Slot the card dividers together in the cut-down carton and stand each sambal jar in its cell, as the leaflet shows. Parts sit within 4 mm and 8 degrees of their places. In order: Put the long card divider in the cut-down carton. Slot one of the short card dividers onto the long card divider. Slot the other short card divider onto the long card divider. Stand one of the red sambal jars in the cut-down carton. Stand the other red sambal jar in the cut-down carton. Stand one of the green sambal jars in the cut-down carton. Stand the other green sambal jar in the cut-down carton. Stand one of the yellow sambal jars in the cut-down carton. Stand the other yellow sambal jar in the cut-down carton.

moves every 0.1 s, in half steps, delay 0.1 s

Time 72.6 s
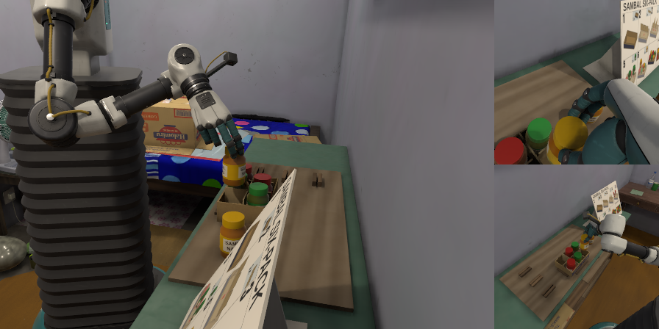C521 R496566449538592507528496404037t514519625i524571625m506571625r490543556l478542551e399555453

hold
hold
hold
hold
hold
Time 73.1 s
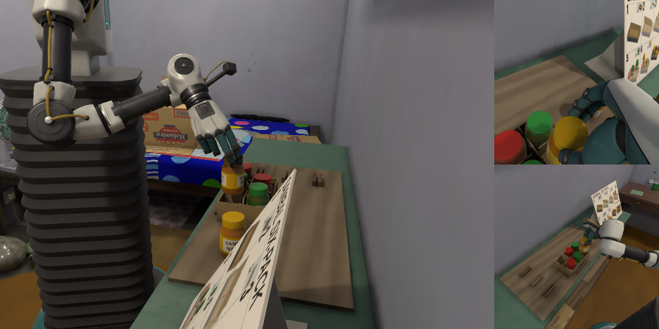C521 R496570449538592508528496404037t514519625i524571625m506571625r490543556l478542551e397556454

R501496504
R504498503
hold
hold
hold
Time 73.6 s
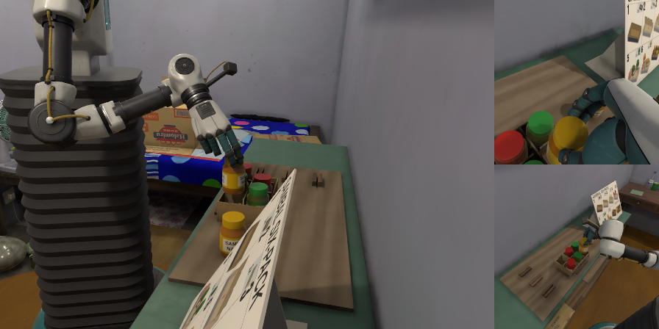C521 R496570449538592508528496404037t514519625i524571625m506571625r490543556l478542551e397556455

R500506502502498500500
R500518502
R500534502
R502544502
R501550504
